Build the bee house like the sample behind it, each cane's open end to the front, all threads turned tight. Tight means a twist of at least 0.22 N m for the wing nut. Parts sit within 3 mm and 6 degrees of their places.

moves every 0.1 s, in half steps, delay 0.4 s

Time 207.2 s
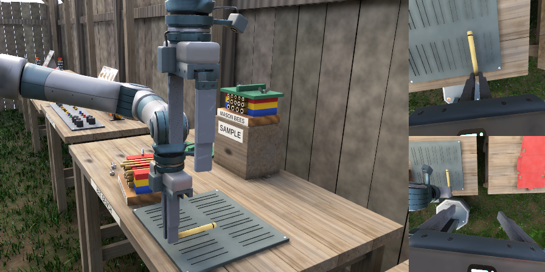C517 R492546385500600500536500407128e443457319 L477609432501600500549499413012e446545511

L427440513
L455466507501508504500
hold
L490492503
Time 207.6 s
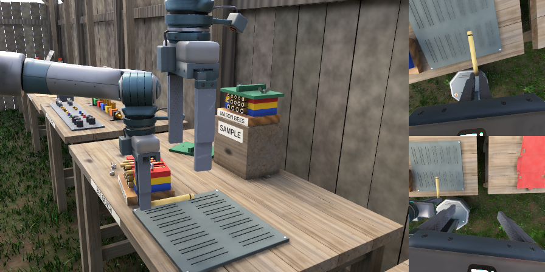C517 R492546385500600500536500407128e443457319 L461591434502600500539499408012e446534518

L494496502500500500500
hold
hold
hold
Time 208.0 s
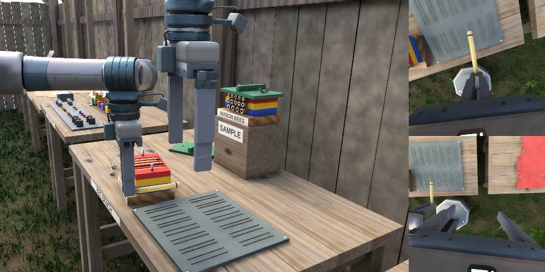C517 R492546385500600500535500407128e442458319 L456587435500600500536500407012e446529519

L498500501 B500503500
B501510500
B502522500
B503534500
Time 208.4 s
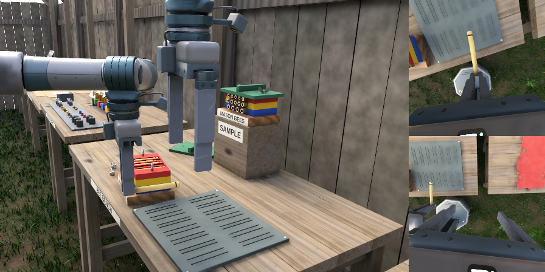C517 R492546385500600500536500407128e442458319 L455587435500600500536500407012e445529519

B503544500
B504553500
B505560500
B505564500
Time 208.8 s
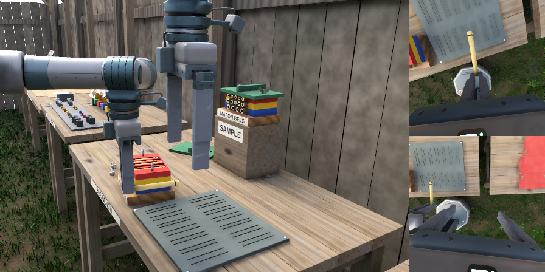C517 R490547392499600501535501406128e440457327 L454587442500600501536501407012e443529527

B505567500
B505568500
B505566500
B505562501
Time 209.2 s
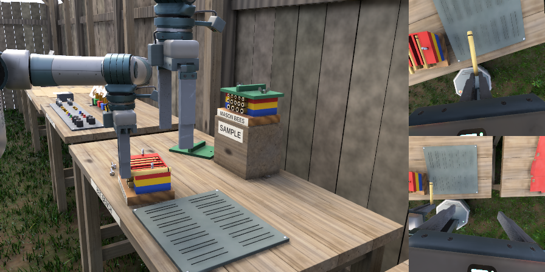C517 R483546417500600500536500407128e433457351 L446587467500600500536500407012e436529550

B505557501
B504550500
B503540500
B502530500
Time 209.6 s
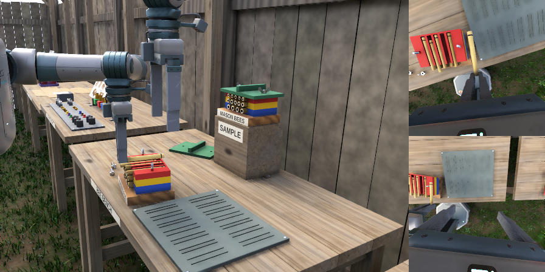C517 R475546444500600500536500407128e426458377 L438587494500600500536500407012e428529577

B502518500
B501507500
hold
hold
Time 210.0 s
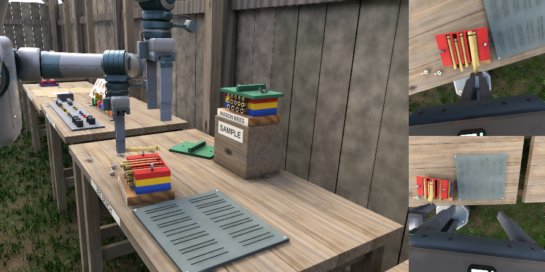C517 R470546462500600500536500407128e420458394 L433587511500600500536500407012e423529594

hold
hold
hold
hold
